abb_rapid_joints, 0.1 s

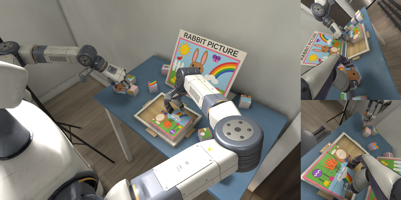R joints 95 23 -104 84 107 -62 -35, 552 -43 916, 1 -31 -95, -1 95 -31, 54, tips 15 12 124, 23 82 126, 6 82 125, -10 40 66, -22 39 60. L joints 101 74 -106 123 90 -45 -21, 474 239 958, 20 9 -97, -42 91 0, 40, tips 15 -18 124, 23 -73 125, 6 -73 125, -10 -43 56, -22 -41 51. Torso joints 670. Base. Camera 127 -376 1588, 44 52 -73, 69 -72 -10
T_ROB_R: MoveAbsJ [95.5,23.4,-104.5,83.9,107.4,-62.2,-35.4], vmax, fine, tool0;
T_ROB_R: g_MoveTo 54.3;
T_ROB_R: Set_thumb [14.6,12.3,124.3];
T_ROB_R: Set_index [23.3,81.5,125.6];
T_ROB_R: Set_middle [6.2,81.6,125.4];
T_ROB_R: Set_ring [-10.2,40.1,66.1];
T_ROB_R: Set_little [-21.8,38.7,60.0];
T_ROB_L: MoveAbsJ [100.8,74.4,-106.0,123.4,89.5,-44.8,-21.0], vmax, fine, tool0;
T_ROB_L: g_MoveTo 39.8;
T_ROB_L: Set_thumb [15.2,-18.5,124.1];
T_ROB_L: Set_index [23.4,-73.2,125.3];
T_ROB_L: Set_middle [6.4,-73.3,124.9];
T_ROB_L: Set_ring [-9.7,-42.8,55.8];
T_ROB_L: Set_little [-21.8,-41.5,51.1];
Set_torso [670.0];
Set_base [0.0,0.0,0.0];

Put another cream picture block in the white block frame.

T_ROB_R: MoveAbsJ [96.7,23.6,-103.8,84.1,108.3,-63.6,-35.3], vmax, fine, tool0;
T_ROB_R: Set_thumb [14.6,11.7,124.3];
T_ROB_R: Set_index [23.3,81.3,125.6];
T_ROB_R: Set_middle [6.2,81.8,125.3];
T_ROB_R: Set_ring [-10.3,40.0,66.0];
T_ROB_R: Set_little [-21.5,38.6,60.1];
T_ROB_L: MoveAbsJ [102.2,63.1,-107.4,116.8,90.3,-44.7,2.8], vmax, fine, tool0;
T_ROB_L: g_MoveTo 25.2;
T_ROB_L: Set_thumb [16.3,-38.4,120.0];
T_ROB_L: Set_index [22.4,-64.0,122.9];
T_ROB_L: Set_middle [6.1,-62.9,121.9];
T_ROB_L: Set_ring [-9.8,-43.1,55.6];
T_ROB_L: Set_little [-21.1,-40.6,51.8];
Set_torso [668.3];
